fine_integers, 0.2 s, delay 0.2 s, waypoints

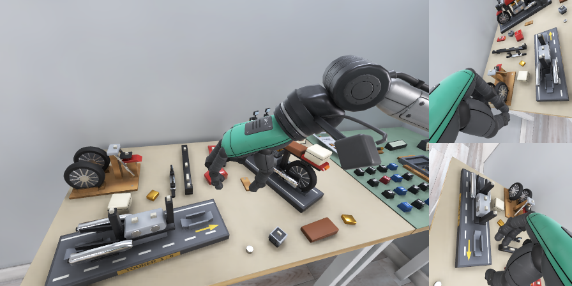R 441 -139 184, 11 -3 -99, 40 92 1, 46, tips 15 16 124, 24 77 125, 6 77 125, -10 40 66, -21 39 60. L 469 300 294, -1 0 -100, -57 82 0, 0, tips 15 -39 123, 18 -50 125, 6 -44 68, -10 -41 61, -22 -41 55. Base. Camera 218 -24 424, 81 -24 -54, -24 -97 7
44112,-13875,18388,6213,29631,-138,4560,1482,1619,12427,2364,7701,12530,618,7656,12534,-971,4038,6577,-2146,3877,5973,46914,29981,29352,9426,-29908,1,0,1462,-3886,12336,1752,-5035,12525,646,-4428,6793,-956,-4108,6102,-2152,-4056,5523,0,0,0

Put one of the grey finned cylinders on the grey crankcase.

42638,-20624,17940,-488,30951,46,4560,1486,1568,12429,2367,7705,12527,591,7688,12536,-981,4009,6549,-2097,3875,5907,46924,29982,29337,9288,-29949,42,61,1464,-4110,12272,1794,-4705,12411,646,-4332,6876,-962,-4126,6096,-2130,-4057,5517,23,-5,1
